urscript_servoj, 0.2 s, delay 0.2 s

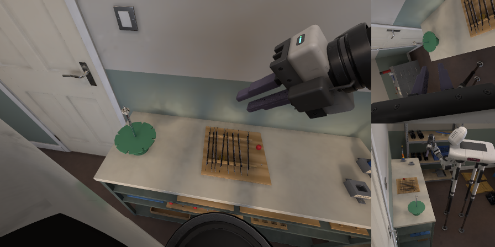R joints 63 87 -28 126 -45 95 73, 492 50 525, 10 67 -74, 20 -74 -64, 22. Torso joints 671. Base. Head 30 47. Camera 239 40 702, 59 34 -73, 50 -87 0
servoj([1.1082, 1.5227, -0.4811, 2.2045, -0.7802, 1.6653, 1.2757])
rq_move(205)
set_torso([0.671])
set_base([0.000, 0.000, 0.0000])
set_head([0.5249, 0.8211])

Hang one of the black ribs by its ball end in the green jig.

servoj([1.2288, 1.3586, -0.6837, 2.3248, -0.9401, 1.4922, 1.5261])
set_base([0.000, 0.000, -0.0001])
